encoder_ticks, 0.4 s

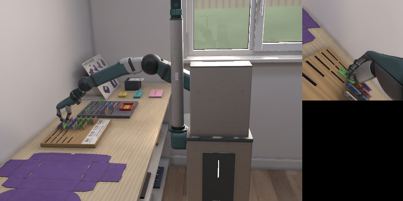R joints -85 56 56 25 -7, 112 775 95, 8 10 -99, -2 100 9, 0, tips 15 40 124, 24 54 126, 6 54 125. Torso joints 532. Base. Camera -1384 85 698, 94 14 -31, 14 -99 -4
1077,2687,2691,2329,1967,0,15,40,124,24,54,126,6,54,125,532,0,0,2048

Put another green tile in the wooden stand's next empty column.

1071,2704,2720,2263,1983,0,16,46,122,23,50,124,6,51,124,532,0,0,2048
